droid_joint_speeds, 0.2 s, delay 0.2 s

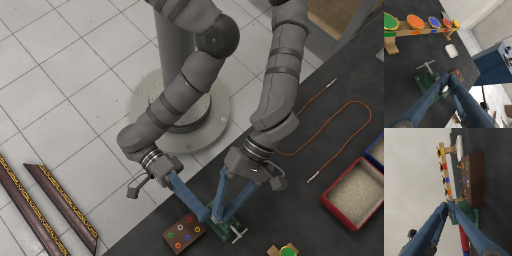R joints 71 -22 128 98 65 -121 3, 625 -350 67, 99 12 0, 0 0 -100, 0. L joints 63 -18 -64 38 81 -47 24, 652 -320 89, 30 -73 -62, -57 -66 50, 0. Camera 715 -454 880, -32 24 -92, 59 81 1

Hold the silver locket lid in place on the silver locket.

[0.00, -0.01, 0.00, 0.00, 0.00, 0.02, -0.01, 1.00, 0.00, 0.00, 0.00, 0.00, 0.00, 0.00, 0.00, 1.00]
